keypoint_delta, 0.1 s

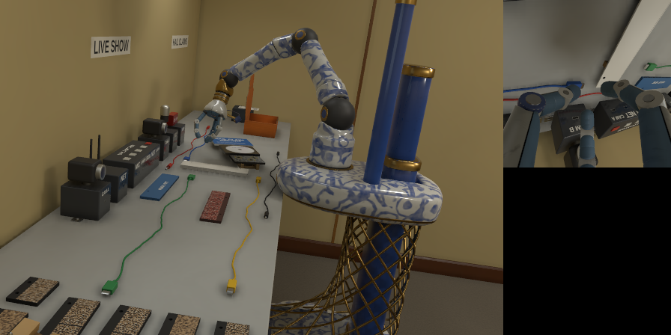R -124 416 1829, -24 87 -44, -26 -49 -83, 32, tips 0 -18 147, 23 14 147, -23 14 147. Base. Camera 508, 3 27 96, 99 -12 0

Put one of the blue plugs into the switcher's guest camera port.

R466510501508498491524503496t500500500i500500500m500500500 B500500500
